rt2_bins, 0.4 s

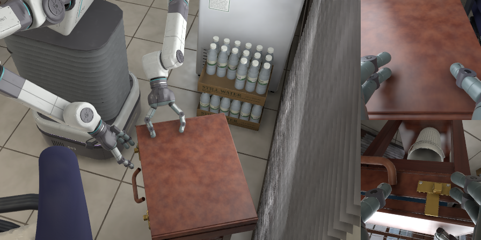R 488 -499 663, 55 9 -83, -44 88 -19, 80, tips 0 -49 145, 12 48 147, -12 48 147. L 591 -399 708, 41 -72 -56, -90 -44 -9, 80, tips 0 49 146, 12 -48 147, -12 -49 146. Camera 860 -1111 1784, -18 57 -80, 95 30 0

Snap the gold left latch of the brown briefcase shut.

0 135 122 125 128 128 128 93 128 128 128 128 128 128 128 128 128 128 128 128 128 128 128 80 128 128 128 128 128 128 128 127 129
